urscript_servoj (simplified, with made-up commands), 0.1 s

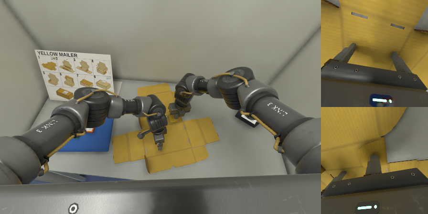R joints 65 2 -122 45 -45 7 -49, 544 -108 20, -2 10 -99, 19 -98 -10, 0. L joints 57 -5 -110 61 -59 -21 77, 418 3 15, 0 0 -100, 98 19 0, 104. Torso joints 945. Base. Camera 114 -1 826, 53 -2 -85, -3 -100 0
right: servoj([1.1278, 0.0302, -2.1346, 0.7835, -0.7920, 0.1257, -0.8560])
right: rq_move(255)
left: servoj([0.9913, -0.0790, -1.9186, 1.0697, -1.0380, -0.3680, 1.3450])
left: rq_move(15)
set_torso([0.945])
set_base([0.000, 0.000, 0.0000])

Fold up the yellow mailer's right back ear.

right: servoj([1.1217, 0.0156, -2.1436, 0.7416, -0.7912, 0.1525, -0.8690])
left: servoj([0.9719, -0.0916, -1.9339, 1.0180, -1.0057, -0.3543, 1.3111])
set_torso([0.944])
set_base([0.000, 0.000, 0.0001])
